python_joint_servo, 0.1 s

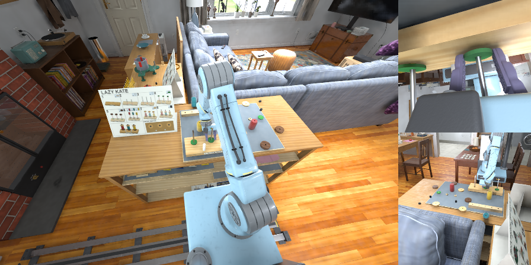R joints -11 48 -9 105 -11 71 -21, 463 38 62, -54 -1 -84, -3 -100 3, 38. Torso joints 535. Base. Head -10 52. Camera 14 171 716, 61 -11 -79, -18 -98 0
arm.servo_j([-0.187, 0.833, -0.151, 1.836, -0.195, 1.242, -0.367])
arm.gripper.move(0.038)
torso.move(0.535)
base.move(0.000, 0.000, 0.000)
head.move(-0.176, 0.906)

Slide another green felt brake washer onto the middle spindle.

arm.gripper.move(0.053)
